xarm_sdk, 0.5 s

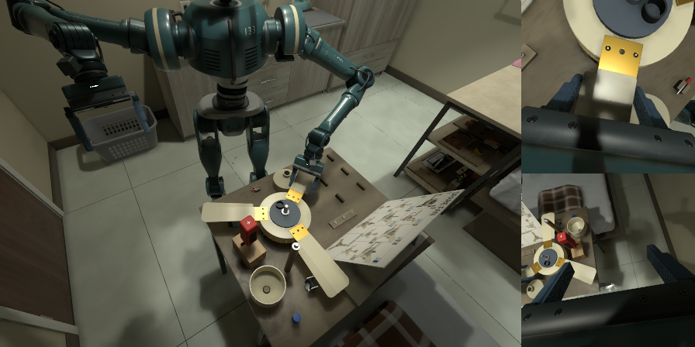R 474 -301 1238, 64 22 -74, 33 -94 1, 110. L 422 213 853, 37 -29 -88, -64 -76 -1, 75. Base. Camera 932 -88 1607, -62 16 -77, 21 98 4
right.set_servo_cartesian([473.6, -300.8, 1237.7, 179.2, -42.6, 19.9])
right.set_gripper_position(850)
left.set_servo_cartesian([421.8, 213.2, 852.5, -179.0, -28.1, -40.6])
left.set_gripper_position(577)
base.move(0.0, 0.0, 0.0)

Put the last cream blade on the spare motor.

right.set_servo_cartesian([473.5, -300.8, 1237.7, 179.2, -42.6, 19.9])
left.set_servo_cartesian([422.2, 213.7, 848.9, -179.0, -28.0, -40.5])
left.set_gripper_position(502)
base.move(-0.1, 0.0, 0.0)
